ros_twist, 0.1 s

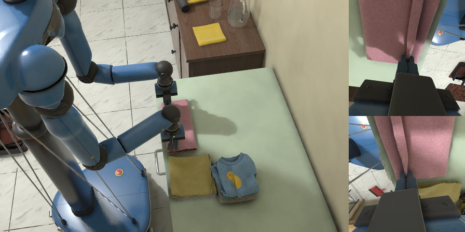R 403 -66 834, 0 0 -100, 100 -1 0, 6. L 404 167 833, 0 0 -100, -100 1 0, 6. Base. Camera 357 -878 2172, 4 58 -81, 99 -13 -5

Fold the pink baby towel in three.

right_twist: {linear: {x: -0.020, y: 0.000, z: -0.004}, angular: {x: 0.00, y: 0.00, z: 0.00}}
right_gripper: {position: 0.011}
left_twist: {linear: {x: -0.020, y: 0.000, z: -0.004}, angular: {x: 0.00, y: 0.00, z: 0.00}}
left_gripper: {position: 0.011}
cmd_vel: {linear: {x: 0.000, y: 0.000}, angular: {z: 0.00}}
